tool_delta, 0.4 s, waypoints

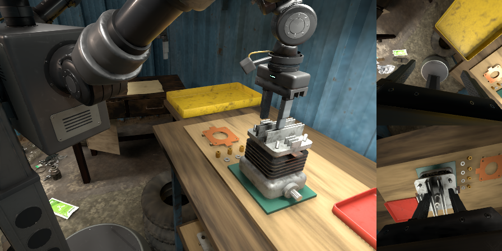R 204 241 476, 0 100 1, -41 -1 91, 44. L -147 194 1022, 0 100 0, 79 0 -61, 110. Camera 1297, 0 48 88, 100 0 0

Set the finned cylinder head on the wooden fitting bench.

R477489501501500506500 L501499500500500500500
